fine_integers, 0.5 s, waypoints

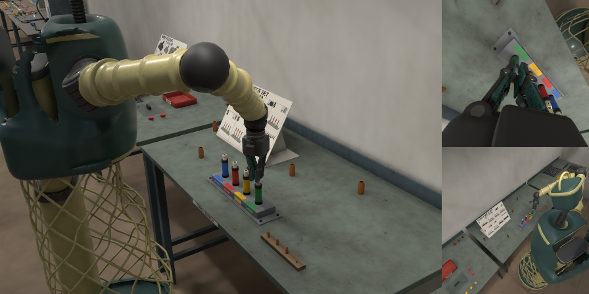R 582 -265 158, 0 0 -100, -78 63 0, 8. Base. Camera 252 -1682 957, 13 89 -43, 98 -17 -5
58217,-26486,15788,-13518,28346,-8,836,0,0,0

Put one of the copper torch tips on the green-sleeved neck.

57893,-26262,15651,-8000,30358,-32,3,-5,0,-2
